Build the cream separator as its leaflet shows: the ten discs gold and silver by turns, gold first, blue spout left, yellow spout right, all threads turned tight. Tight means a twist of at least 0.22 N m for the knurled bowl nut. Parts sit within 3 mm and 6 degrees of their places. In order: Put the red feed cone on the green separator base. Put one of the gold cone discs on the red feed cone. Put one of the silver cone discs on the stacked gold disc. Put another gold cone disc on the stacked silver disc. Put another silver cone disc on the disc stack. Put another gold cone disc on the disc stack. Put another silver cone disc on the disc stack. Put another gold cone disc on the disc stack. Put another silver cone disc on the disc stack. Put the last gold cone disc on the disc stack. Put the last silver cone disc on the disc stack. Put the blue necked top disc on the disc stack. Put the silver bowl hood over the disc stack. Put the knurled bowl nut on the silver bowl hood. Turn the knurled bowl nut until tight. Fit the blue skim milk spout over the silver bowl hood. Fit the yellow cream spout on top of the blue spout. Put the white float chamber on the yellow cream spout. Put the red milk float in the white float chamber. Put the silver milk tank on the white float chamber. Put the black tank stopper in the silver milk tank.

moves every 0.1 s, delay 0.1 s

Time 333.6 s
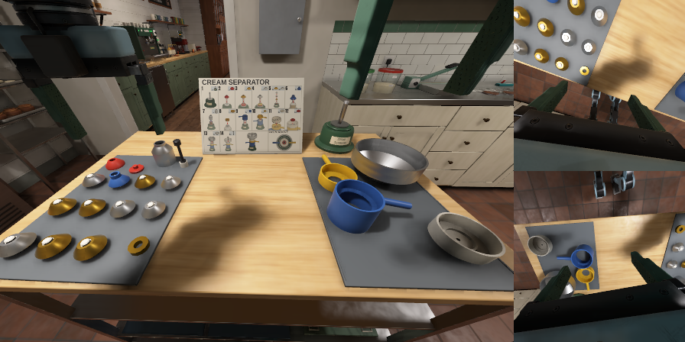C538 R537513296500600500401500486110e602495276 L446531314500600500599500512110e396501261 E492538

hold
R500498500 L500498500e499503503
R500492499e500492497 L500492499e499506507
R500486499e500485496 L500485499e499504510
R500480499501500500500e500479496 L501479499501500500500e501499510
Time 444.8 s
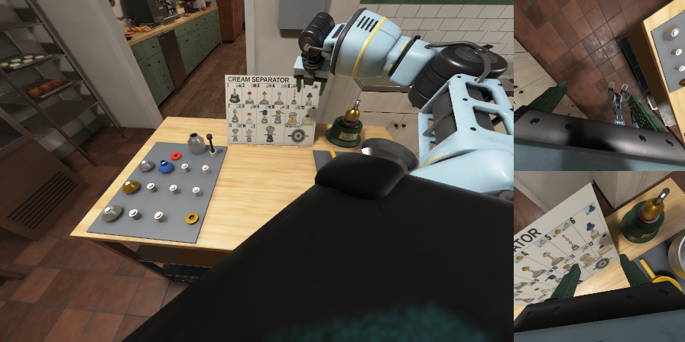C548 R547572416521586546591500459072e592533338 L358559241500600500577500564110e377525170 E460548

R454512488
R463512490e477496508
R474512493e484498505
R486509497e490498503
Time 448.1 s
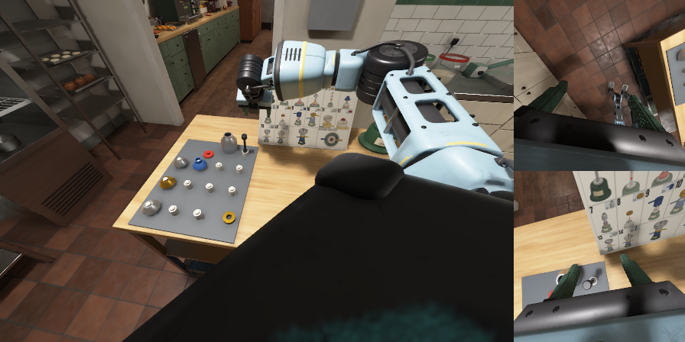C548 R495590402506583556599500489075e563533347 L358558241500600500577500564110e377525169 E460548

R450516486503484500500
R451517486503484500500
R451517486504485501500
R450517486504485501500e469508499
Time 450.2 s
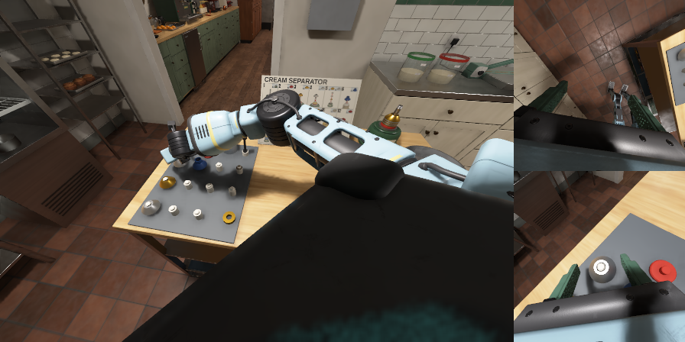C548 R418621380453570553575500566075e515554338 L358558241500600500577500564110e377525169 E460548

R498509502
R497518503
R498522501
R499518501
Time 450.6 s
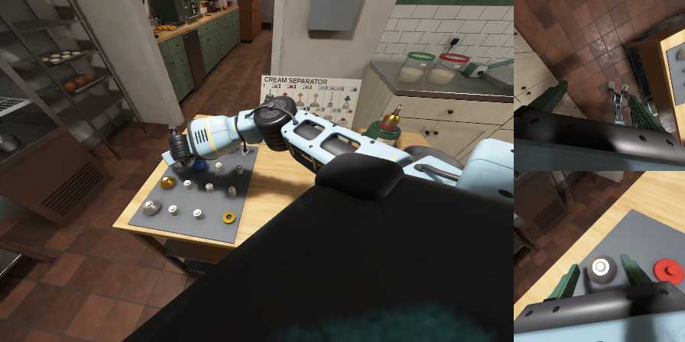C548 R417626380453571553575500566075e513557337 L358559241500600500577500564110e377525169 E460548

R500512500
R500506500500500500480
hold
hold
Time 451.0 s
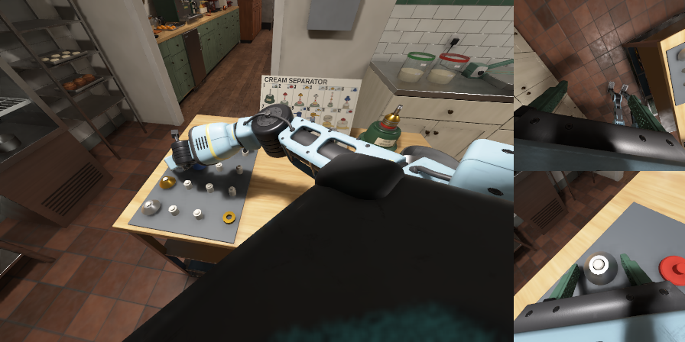C548 R417630381453570553575500566068e512561335 L358558241500600500577500564110e377525169 E460548

hold
hold
hold
R500484500500500500495
R502468500
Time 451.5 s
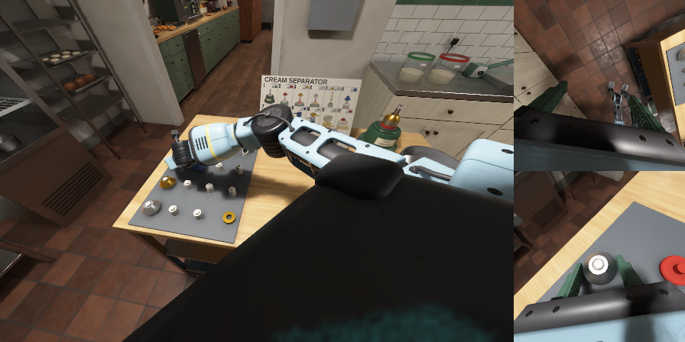C548 R417630381453571553575500566059e512561335 L358558241500600500577500564110e377525169 E460548

R509456502500502500500e515469512
R520454504499504500500e522466514
R537457508499508500500
R553464511500511500500
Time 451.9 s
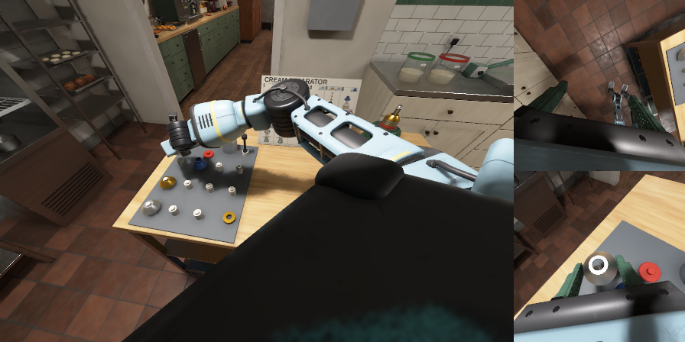C548 R423611382455570555578500563059e518550340 L358559241500600500577500564110e377525170 E460548

R564475513500513499500
R567481514499514500500e551483512
R568485513499515500500e551486508
R570485513500515499500e552489504
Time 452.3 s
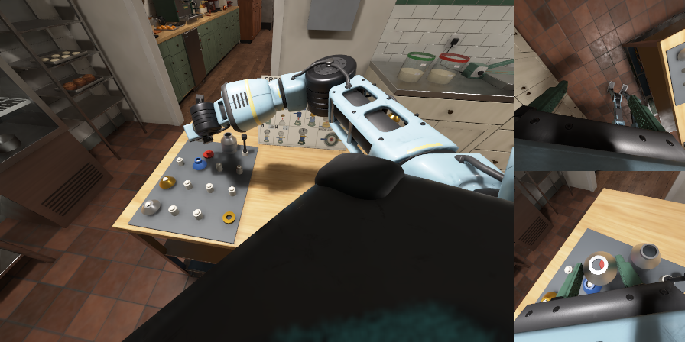C548 R450600387466571562588501547059e540540347 L358558241500600500577500564110e377525169 E460548

R570484513500515499500e552491500
R569485513500515500500e551493497
R570486513500515500500e551496494
R570486513500515499500e550499491
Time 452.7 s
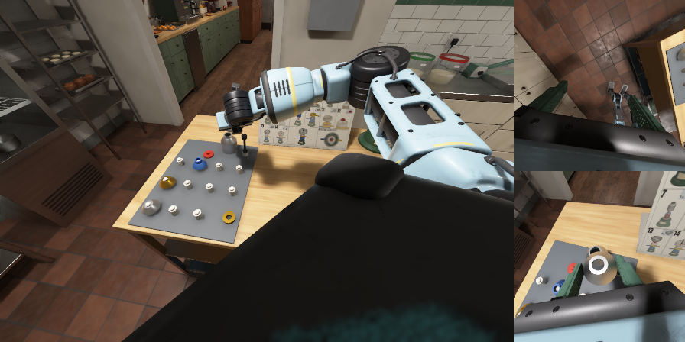C548 R480594392481570568596500527059e562536347 L358559241500600500577500564110e377525169 E460548

R570485513500515499500e550498487
R569485513500515500500
R569485513500515500500
R570487512499515499500
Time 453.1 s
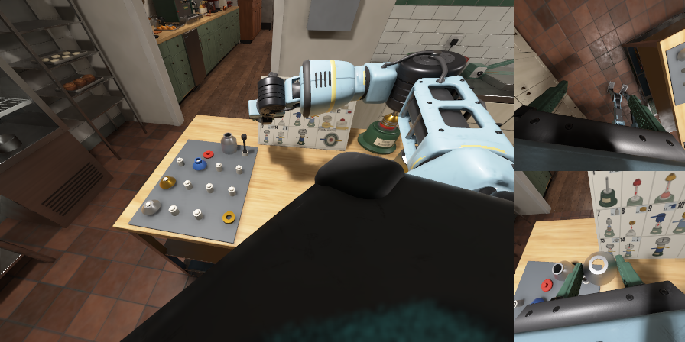C548 R509588398496570571600500505059e584536342 L357559241500600500577500564110e377525170 E460548

R569485512500514500500
R569485512500514500500
R569484512500515499500
R568485511500515499500
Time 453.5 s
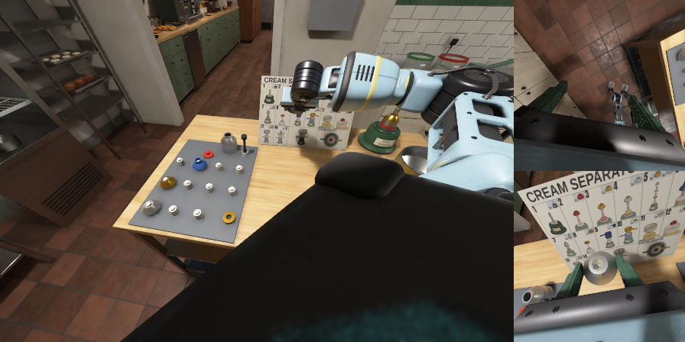C548 R540581403511571570599501484059e602541333 L358559241500600500577500564110e377525170 E460548

R568485511500514500500
R569484511500514500500
R568485511500515499500e517511482
R568485511501515499500e513511485
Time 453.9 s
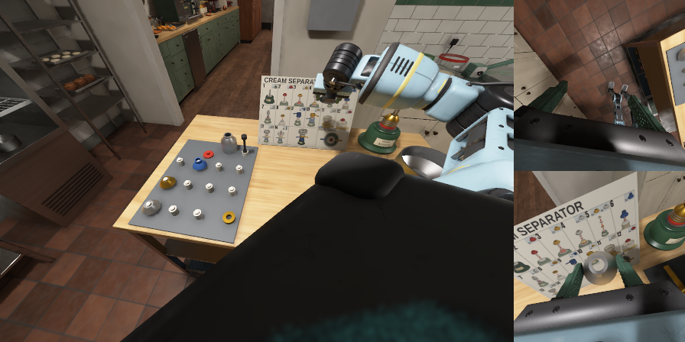C548 R569574408525571566593500464059e613545323 L358559241500600500577500564110e377525170 E460548

R568485511501514499500e510509487
R568483510500514500500e507506490
R568485510500515500500e504504495
R568486510500515499500
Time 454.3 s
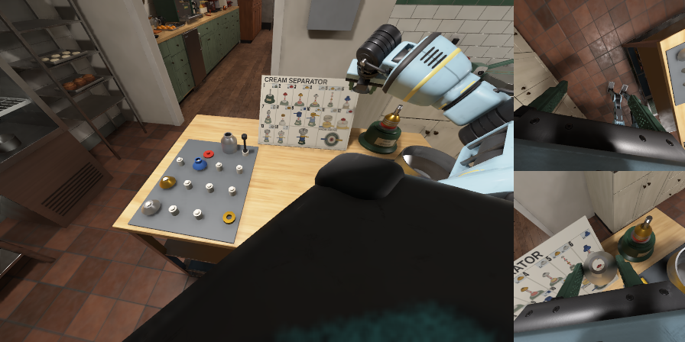C548 R599567412539571559583500445059e618549318 L358558241500600500577500564110e377525169 E460548

R566491510500514499500
R563498509501513499500
R551513508501510499500
R536526506501507499500
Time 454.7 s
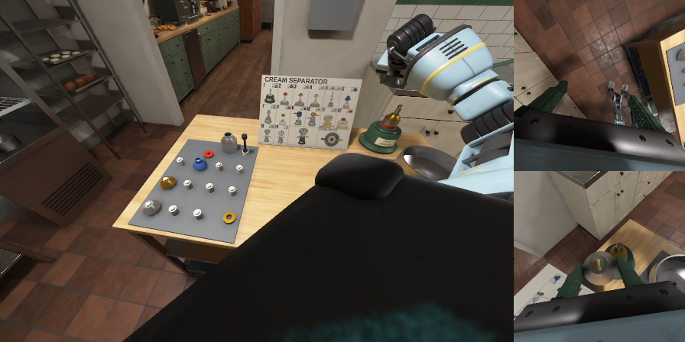C548 R627565416550571550570500429059e619548317 L358558241500600500577500564110e377525169 E460548

R521531503500505499500
R509529501
R502519501
R500510500
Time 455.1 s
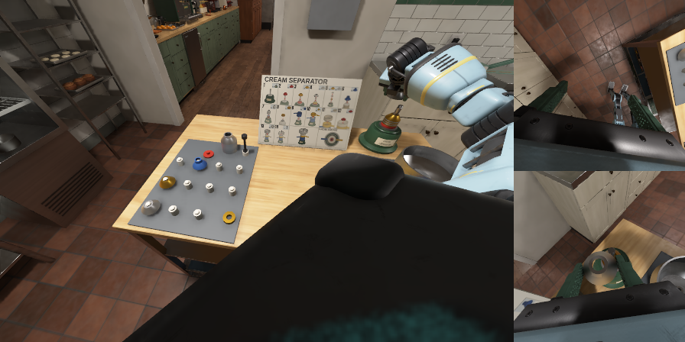C548 R636577417553571546566500425059e619549316 L358558241500600500577500564110e377525169 E460548

R499504500
hold
hold
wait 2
R512502502
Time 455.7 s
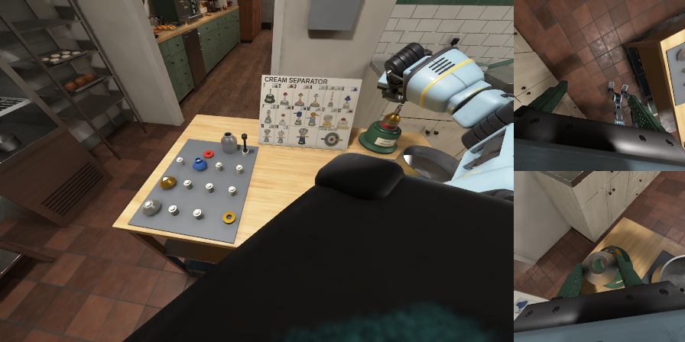C548 R635579417553571546566500425059e619549316 L358558241500600500577500564110e377525169 E460548

R524505504
R530509504e498503501
R527511504
R518514503
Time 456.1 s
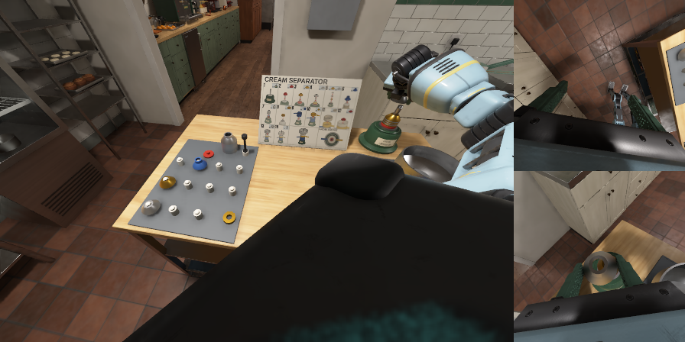C548 R644581419553571546566500425059e619549316 L358558241500600500577500564110e377525169 E460548

R507515501
R502512500
R500507500
hold
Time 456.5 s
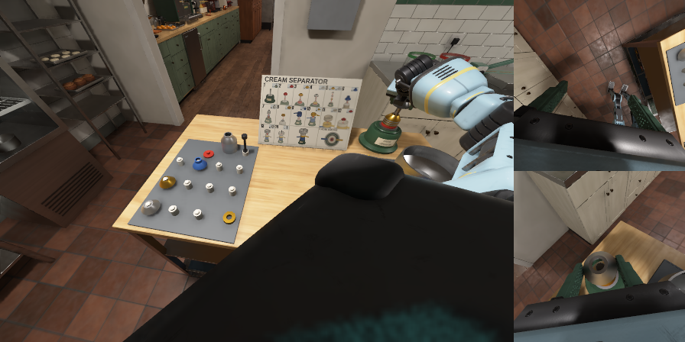C548 R649587420553571547566500425059e619550316 L358558241500600500577500564110e377525169 E460548

hold
R500500500
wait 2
R500506499
R500513499
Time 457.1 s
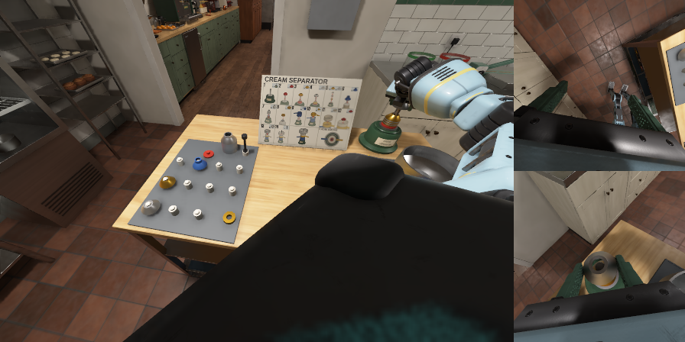C548 R649588420553571547566500425059e619550316 L358558241500600500577500564110e377525169 E460548

R500518499
R500519500
R500517500
R500514500
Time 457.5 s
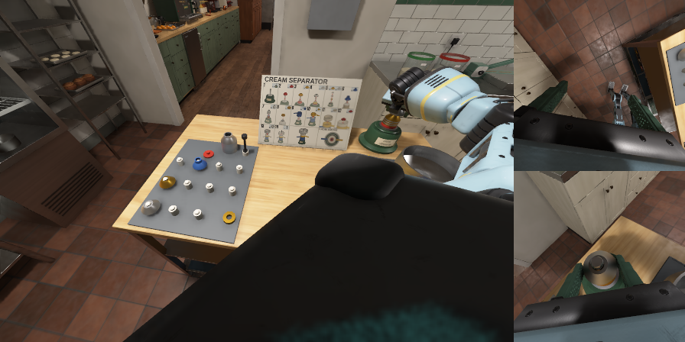C548 R649595419553571546566500425059e619550316 L358558241500600500577500564110e377525169 E460548

R500509500
R500505500
hold
hold
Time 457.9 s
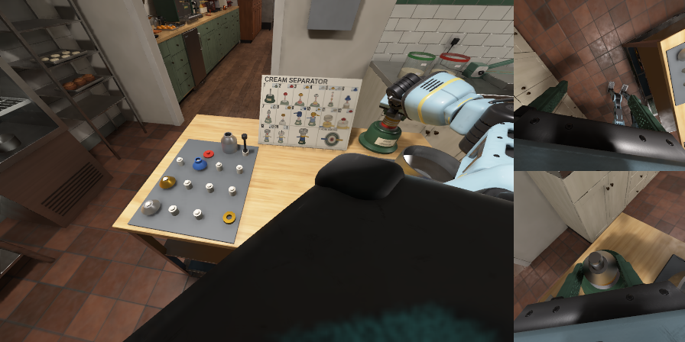C548 R649599420553571547566500425059e619550317 L358558241500600500577500564110e377525169 E460548

hold
R500501500500500500514
hold
R501500500
hold
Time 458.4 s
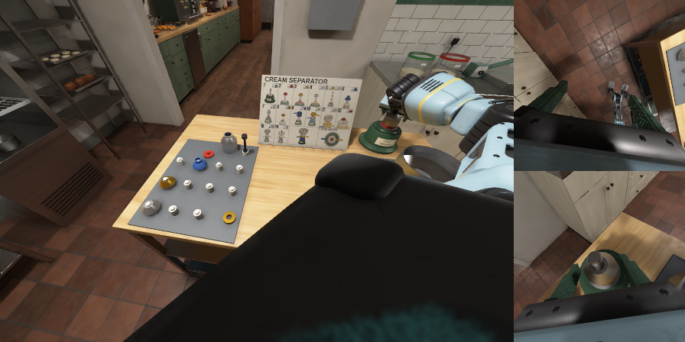C548 R649599419553571547566500425073e619550317 L358558241500600500577500564110e377525169 E460548

hold
hold
R499485500
R498469500
R495457499500499500500
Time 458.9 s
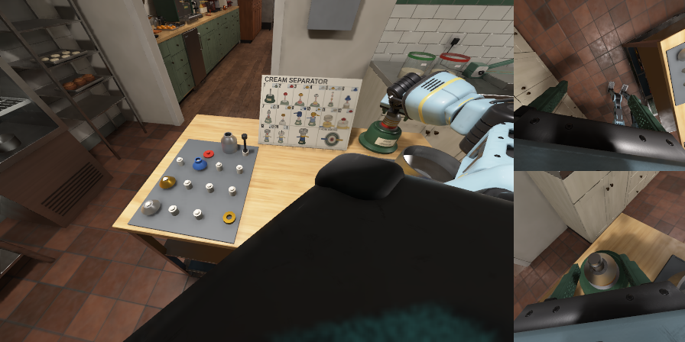C548 R649596419553571547566500425073e619550316 L358558241500600500577500564110e377525169 E460548

R489452498500498500500e501501498
R478455495500497500500e502503495
R467465492500495500500e503505495
R453481488500492499500
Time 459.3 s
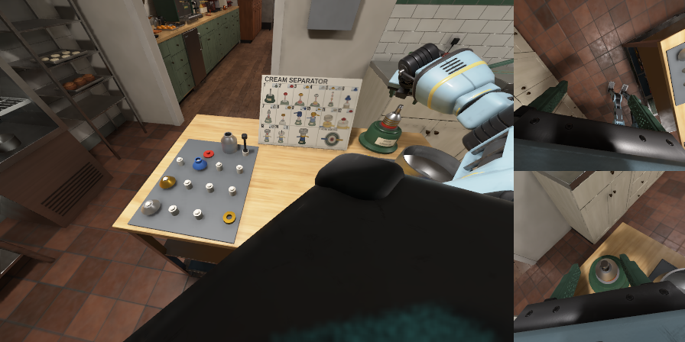C548 R641575418551571549569501428073e621551314 L358558241500600500577500564110e377525169 E460548

R442497485500490499500
R436507484500489500500
R435512484499489501500
R435515484499489501500e500503499
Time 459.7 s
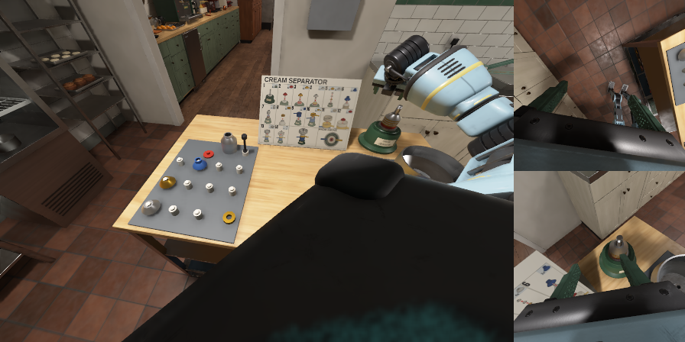C548 R620573412545570556578500437073e623553311 L358559241500600500577500564110e377525170 E460548

R434516483500489500500e498501503
R433515483500489500500e496497506
R433515483499488501500e493493511
R433515483499488501500e490491514
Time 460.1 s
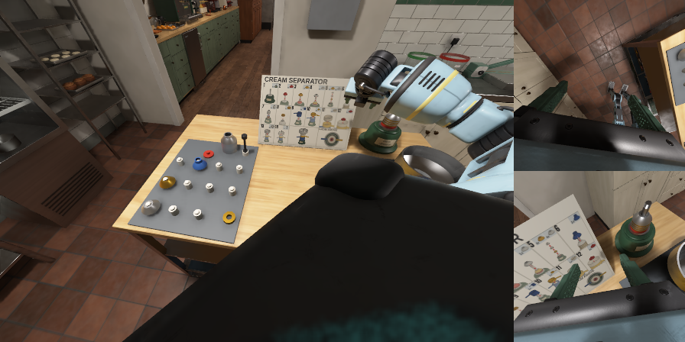C548 R589579404534570563588500452073e621552313 L358558241500600500577500564110e377525169 E460548

R434516482499489501500e487490518
R434514482499489501500
R435515482499489500500
R435514482500489500500
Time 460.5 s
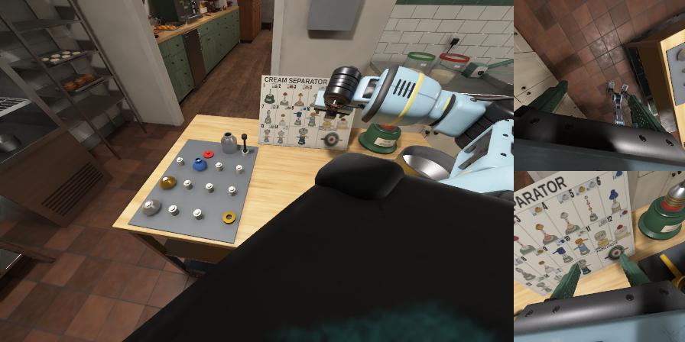C548 R564585397524571567594500466073e616548320 L358558241500600500577500564110e377525169 E460548

R435514482500488501500
R435513482499488501500e465483528
R436513483499489500500e457482529
R435512483500489500500e455485527
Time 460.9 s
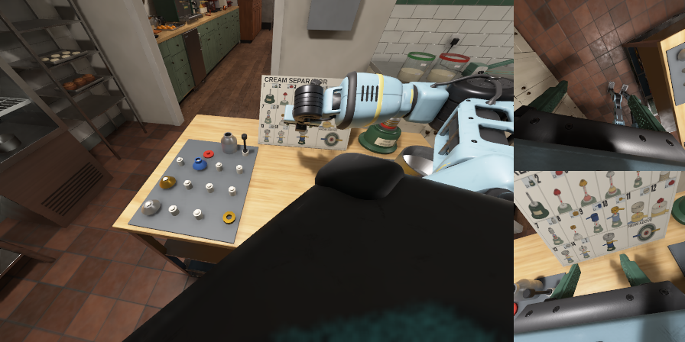C548 R536591389513571570598500482073e603542332 L358558241500600500577500564110e377525169 E460548

R435514482500489500500e450490525
R435512482500489501500e448492521
R436514482499489501500e447496517
R435512482500488501500e445497513
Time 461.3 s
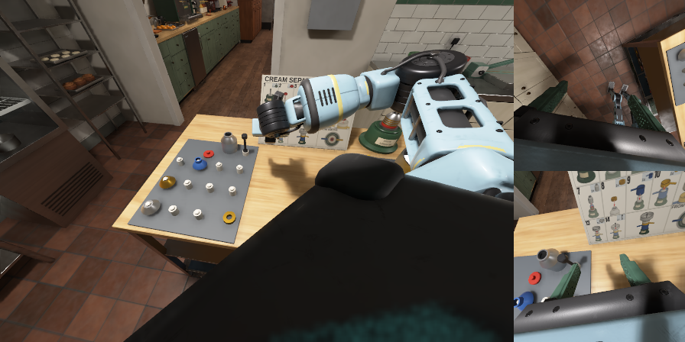C548 R508596381502570571600499498073e581536343 L358558241500600500577500564110e377525169 E460548

R436515481500488500500e444501510
R435513482500489500500e444504506
R436513482500489500500e445506502
R435512481500488500500e446506498
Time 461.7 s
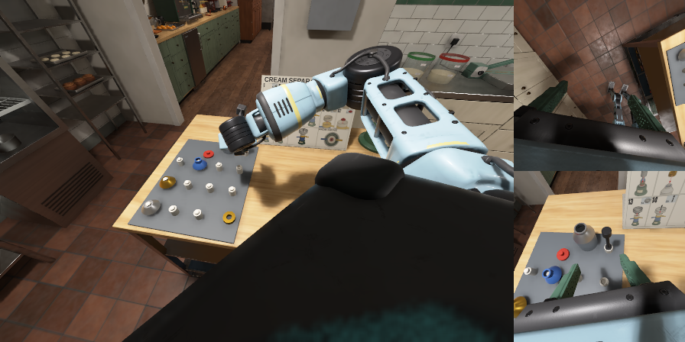C548 R476603373488571570599500517073e550537348 L358559241500600500577500564110e377525169 E460548

R436513481500489500500e447509494
R436512481500489501500e449510491
R436513482500489501500e451511487
R436514482500488500500e452513484
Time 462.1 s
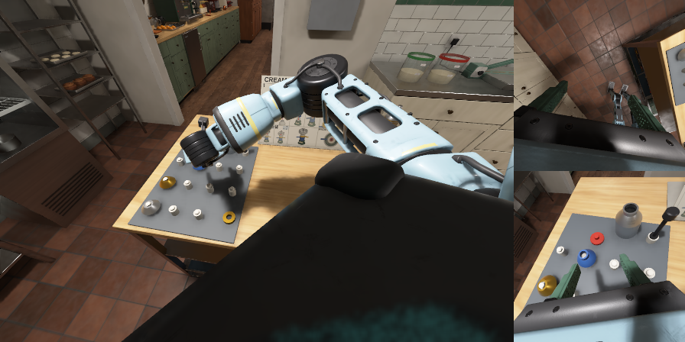C548 R451608365478571567595500531073e533540345 L358558241500600500577500564110e377525169 E460548

R437512482500488500500e454513481
R442515482500490500500e457516479
R448514485500491501500e463516478
R463515490500493501500
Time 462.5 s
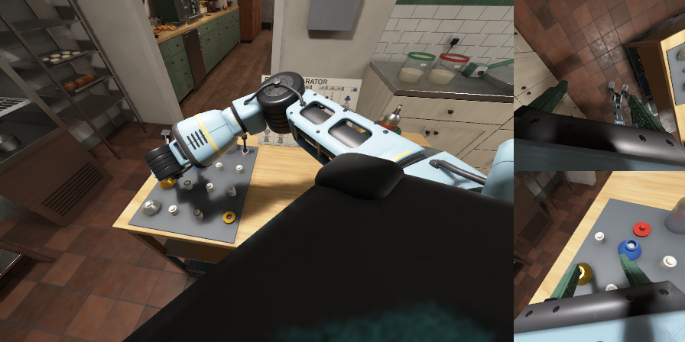C548 R424614357468571563589500546073e512546337 L358558241500600500577500564110e377525169 E460548

R478514495501495500500
R490511498
R497507500
hold
